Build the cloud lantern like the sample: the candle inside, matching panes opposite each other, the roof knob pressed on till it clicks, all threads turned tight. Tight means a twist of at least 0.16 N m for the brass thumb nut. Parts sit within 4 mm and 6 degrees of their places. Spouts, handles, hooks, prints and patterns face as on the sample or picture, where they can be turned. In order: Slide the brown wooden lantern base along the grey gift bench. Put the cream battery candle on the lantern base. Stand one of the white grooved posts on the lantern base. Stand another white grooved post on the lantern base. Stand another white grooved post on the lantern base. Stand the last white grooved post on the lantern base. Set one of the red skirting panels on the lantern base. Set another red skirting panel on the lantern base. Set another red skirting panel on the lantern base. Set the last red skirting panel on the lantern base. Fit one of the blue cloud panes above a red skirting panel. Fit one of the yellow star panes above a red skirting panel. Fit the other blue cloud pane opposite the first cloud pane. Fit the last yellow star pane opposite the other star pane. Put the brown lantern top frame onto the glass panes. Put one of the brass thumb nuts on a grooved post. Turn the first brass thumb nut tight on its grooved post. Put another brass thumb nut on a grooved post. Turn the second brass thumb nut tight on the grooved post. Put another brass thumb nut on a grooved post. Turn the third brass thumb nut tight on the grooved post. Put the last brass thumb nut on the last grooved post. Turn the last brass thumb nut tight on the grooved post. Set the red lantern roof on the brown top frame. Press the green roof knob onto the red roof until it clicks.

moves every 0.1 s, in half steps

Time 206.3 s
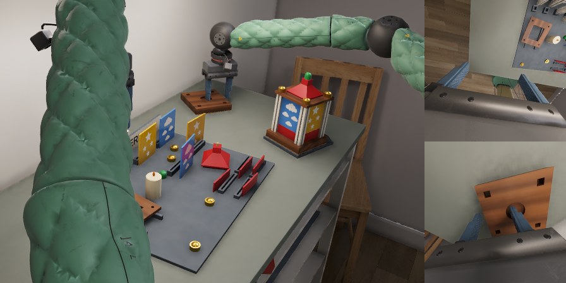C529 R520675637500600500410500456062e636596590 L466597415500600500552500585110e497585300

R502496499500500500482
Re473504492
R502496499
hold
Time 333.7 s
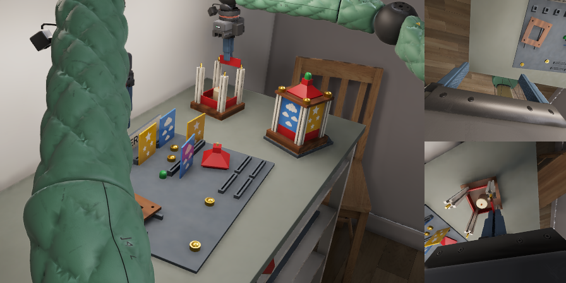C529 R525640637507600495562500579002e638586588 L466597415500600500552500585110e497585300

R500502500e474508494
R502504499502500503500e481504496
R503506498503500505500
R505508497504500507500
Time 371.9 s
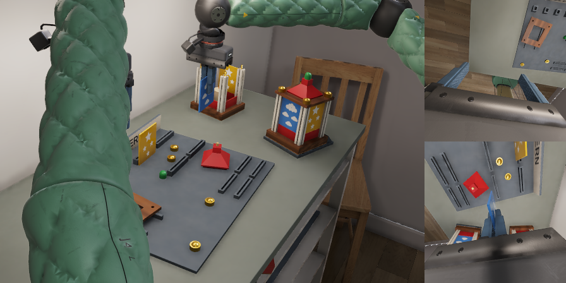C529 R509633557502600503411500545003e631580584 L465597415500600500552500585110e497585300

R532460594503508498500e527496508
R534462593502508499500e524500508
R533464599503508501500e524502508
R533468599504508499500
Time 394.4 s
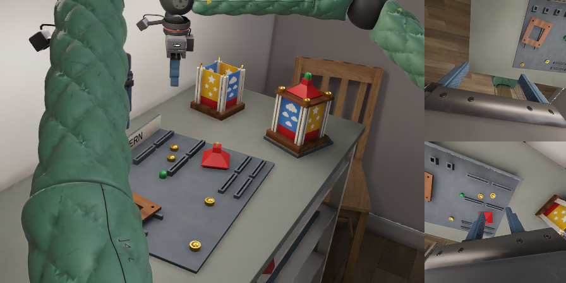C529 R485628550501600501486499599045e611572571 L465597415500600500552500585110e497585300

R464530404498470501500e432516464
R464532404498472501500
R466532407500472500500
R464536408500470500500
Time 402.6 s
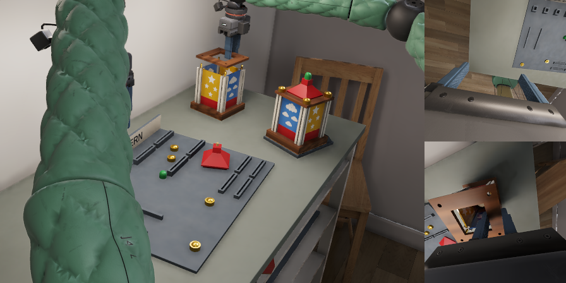C529 R528638636500600500561500580027e647583590 L466597415500600500552500585110e497585300

R502508496
hold
hold
R502496499
hold
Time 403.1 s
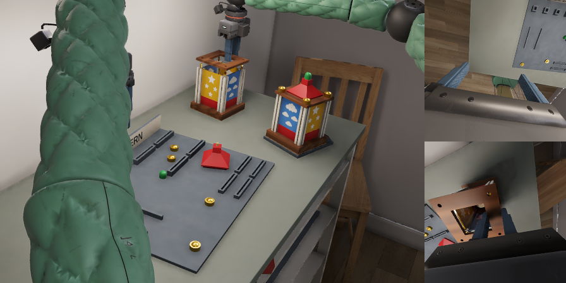C529 R528639636500600500561500579027e647584590 L466597415500600500552500585110e497585300

hold
R502496496
R501496494
hold
R501496497
hold
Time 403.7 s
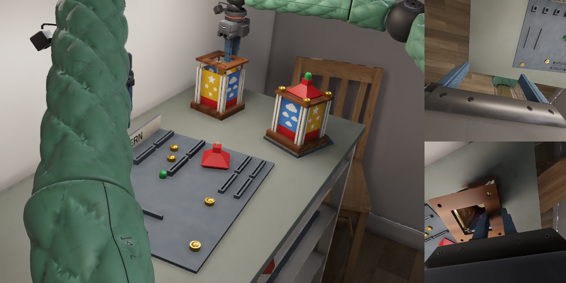C529 R527639636500600500561500579027e647584590 L466597415500600500552500585110e497585300

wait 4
R502498499
R502504499501500502500
R502508499
R502508499
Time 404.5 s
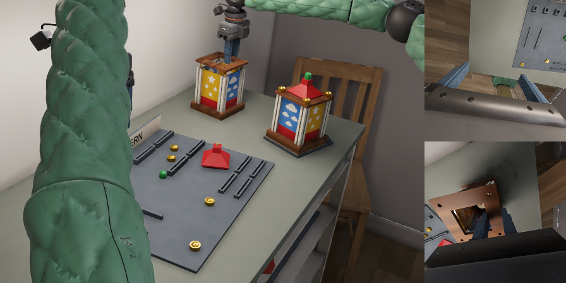C529 R527641636500600500561500579027e647585590 L466597415500600500552500585110e497585300

R502506499
R501506497
R501508497
R502508499
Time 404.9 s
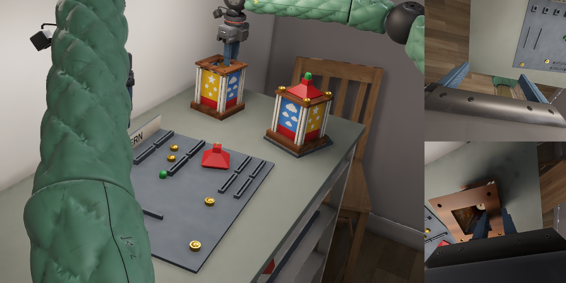C529 R527643636500600500561500579027e647586591 L466597415500600500552500585110e497585300

R503508498
R503508498
R502504499
hold
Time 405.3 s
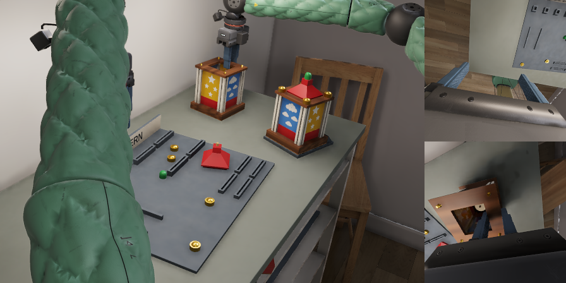C529 R527645636500600500561500579027e647586591 L466597415500600500552500585110e497585300

hold
R503498498500500500515
hold
R502498499
hold
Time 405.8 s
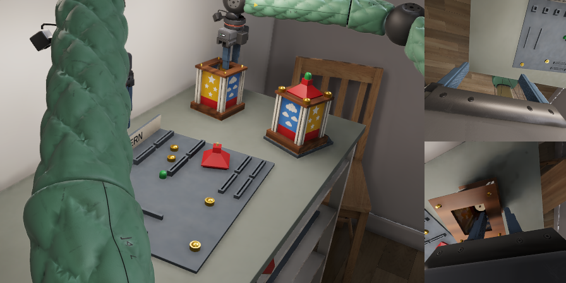C529 R527645636500600500561500579042e647587591 L466597415500600500552500585110e497585300

hold
hold
R503486498
R502472496
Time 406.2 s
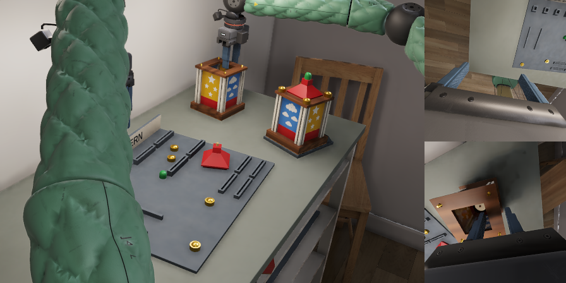C529 R527644636500600500561500579042e647586591 L466597415500600500552500585110e497585300

R502448492500494500500
R500428483500490500497
R498418465501484502500e481468486
R497418446502478499500
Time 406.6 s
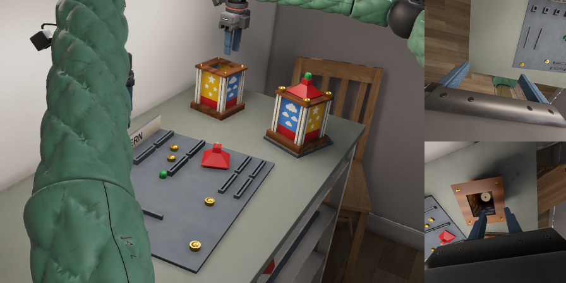C529 R527629631500600501553500585039e648581589 L466597415500600500552500585110e497585300

R494428424502476499500
R492448406500478500500
R492472399498478501500
R493486394497476499500e491490494
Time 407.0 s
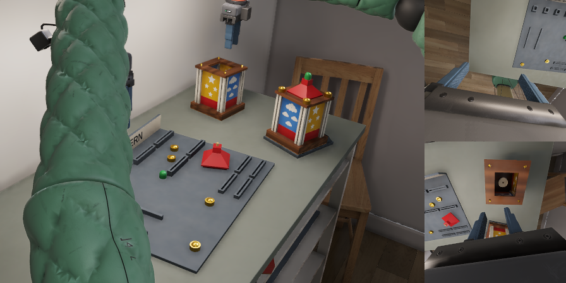C529 R525620610499600501538499593039e650575588 L466597415500600500552500585110e497585300

R493498389499476498500e486490493
R491506387500476500500e482496495
R494512391498476501500e481502496
R495516392497476499500e475502495
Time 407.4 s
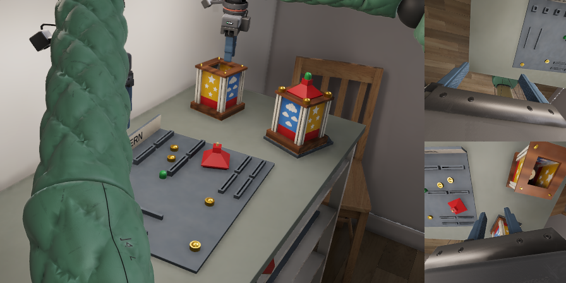C529 R523622586500600501520499598039e651573587 L466597415500600500552500585110e497585300

R493520394499478498500e469502494
R491524390500478500500e465504495
R493528396498476501500e464504493
R494530395498476501500
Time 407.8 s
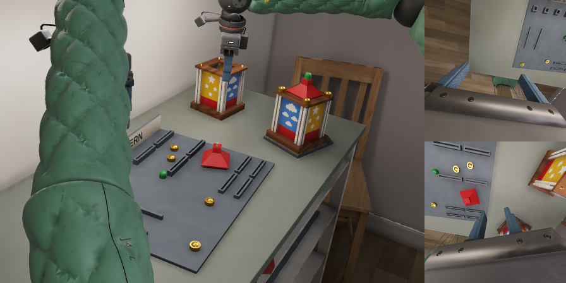C529 R521628563500600501502499600039e647572586 L465597415500600500552500585110e497585300

R493532394500476500500
R494534398499478498500
R493536401497478499500
R494538398498476501500e444506485
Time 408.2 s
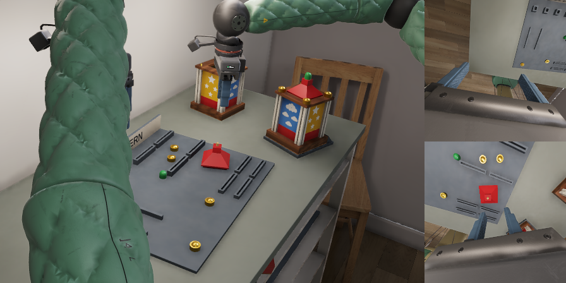C529 R519636540500600501485499599039e639573584 L465597415500600500552500585110e497585300

R495540400498476501500e443504483
R494542398498476501500
R494544402500478500500
R495546404500478500500
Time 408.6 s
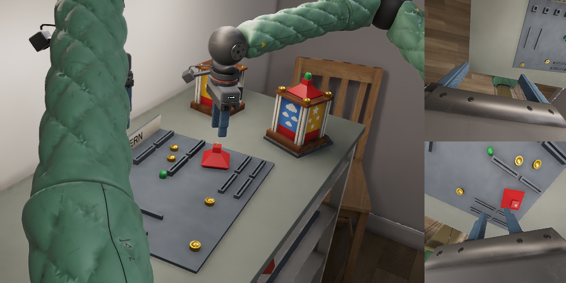C529 R517648515500600501465499594039e625574579 L465597414500600500552500585110e497585300

R494548405498476501500e430518475
R495552404497476499500e428518472
R494556410500476500500
R496560418500478500500
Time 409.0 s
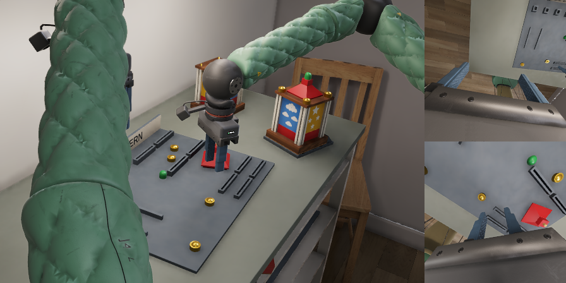C529 R515659497500600501450499587039e614576575 L465597414500600500552500585110e497585300

R498560433498482501500
R500556457498486501500
R502542477498490501500
R502526492
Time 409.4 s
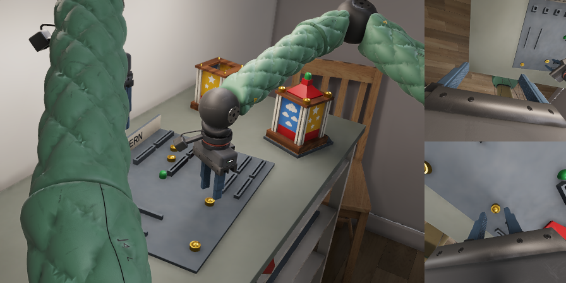C529 R514670489500600500443500582039e605582572 L465597415500600500552500585110e496585300

R503510498e487510495
hold
R503496501
hold
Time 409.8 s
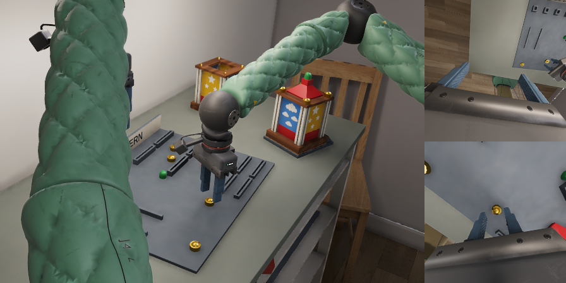C529 R514671489500600500443500582039e604582572 L465597414500600500552500585110e497585300

hold
hold
R504498502
R505498504
hold
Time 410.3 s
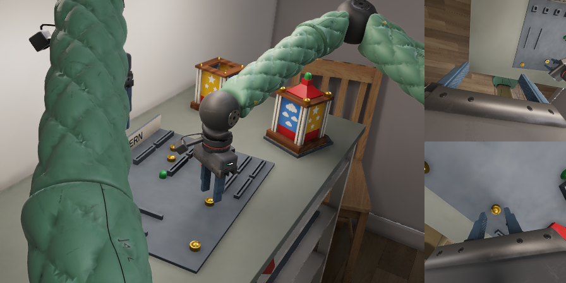C529 R515671489500600500443500582039e605583572 L465597415500600500552500585110e497585300

hold
hold
R501502502
R501508502
R503518501
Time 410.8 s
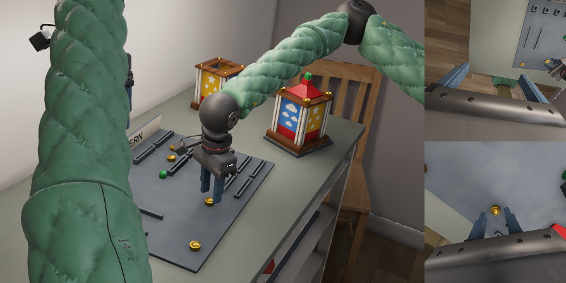C529 R515673489500600500443500582039e605583572 L465597414500600500552500585110e497585300

R503522501
R503518501
R503510501
hold
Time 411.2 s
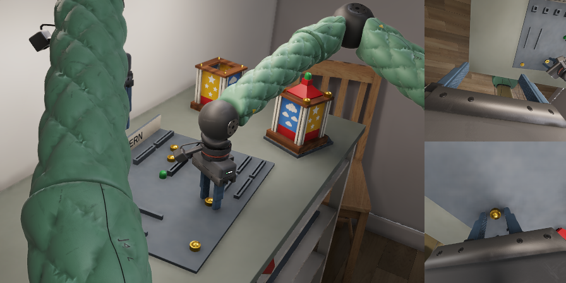C529 R515677490500600500443500582039e604586572 L465597415500600500552500585110e496585300

hold
R502498499500500500478
hold
hold
hold
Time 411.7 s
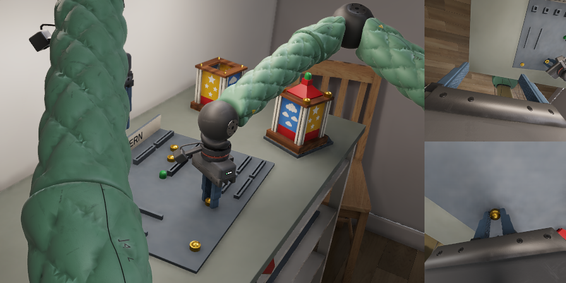C529 R515677489500600500443500582022e603586572 L465597415500600500552500585110e497585300

hold
R503496501500500500494
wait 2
R503498501
R503496501
R504488502500498500500
R503476508500494500500
R504462524500488500500
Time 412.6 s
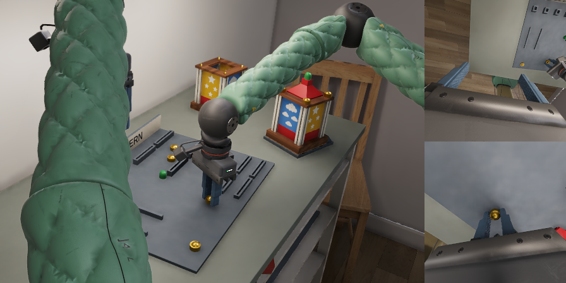C529 R515675490500600500441500581022e604585572 L465597415500600500552500585110e497585300

R505450543500480500500e526490514
R505444564500474500500e538492520
R504444582500470500500e547500526
R504448592500468500500e548506528
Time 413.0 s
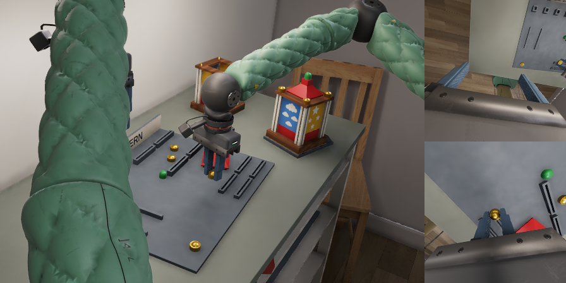C529 R515664503500600500427500568022e614582577 L466597415500600500552500585110e497585300

R503450597500466500500e547506526
R504454599500466500500e546508525
R505456600501466502500e543508521
R506458598501468502500
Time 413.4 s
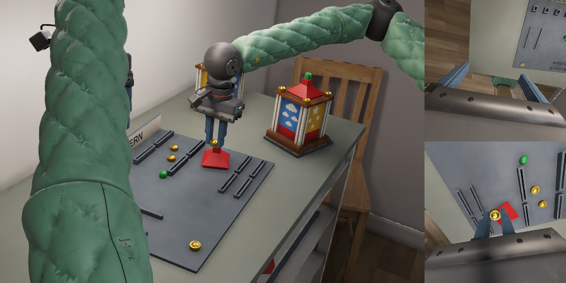C529 R515654525500600500412500547022e627582583 L465597415500600500552500585110e497585300

R504460599502466499500
R504462599502466499500
R504462599500468500500
R504464599500468500500e521510510
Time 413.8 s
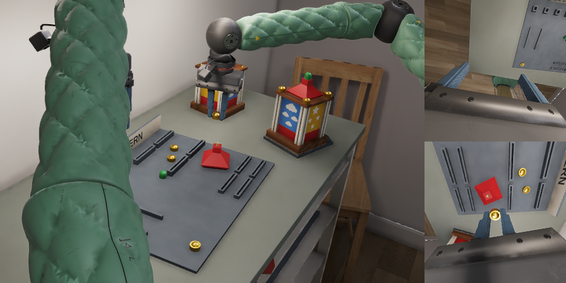C529 R516646547500600500403500523022e636585587 L465597415500600500552500585110e497585300

R505464600501466502500e517506508
R505464600501466502500e511506505
R505466600500468500500
R505468600502468499500
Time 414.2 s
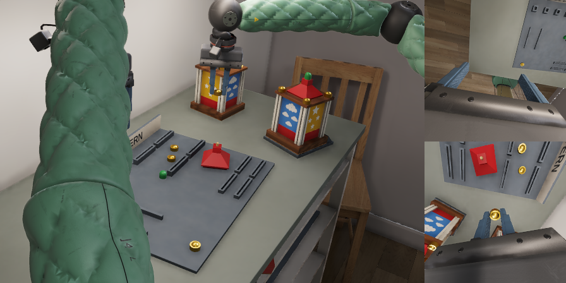C529 R516639569500600499400500498022e642585589 L466597415500600500552500585110e497586300

R505466603503466501500
R506468602501466502500e493504500
R507470604500466500500
R505470600500466500500
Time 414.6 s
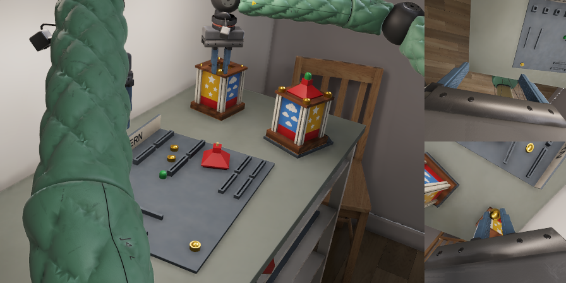C529 R517632592500600499404500473022e644586590 L466597415500600500552500585110e497585300

R503472601503466501500
R503474601503466501500
R505476600500468500500
R506478605500466500500e456502489
